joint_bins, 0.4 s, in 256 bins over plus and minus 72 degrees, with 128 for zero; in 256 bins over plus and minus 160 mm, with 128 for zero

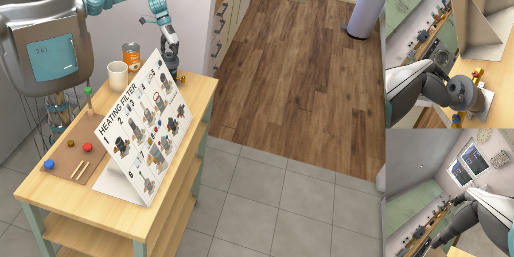R joints 48 70 19 118 -104 68 -82, 415 -377 526, 66 75 -6, 75 -65 14, 96, tips 15 -12 123, 21 106 124, 4 106 125. L joints 64 99 -52 127 75 -66 42, 382 432 159, 0 0 -100, -99 -14 0, 29, tips 24 -15 124, 14 -74 125, 7 -45 63. Torso joints 455. Base. Camera 1568 -367 1126, -55 45 -70, 57 82 8

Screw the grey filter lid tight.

128 128 128 128 128 128 128 255 128 128 128 128 128 128 128 128 128 128 128 128 128 129 128 127 99 125 134 128 129 121 128 128 129 131 128 128 128 128
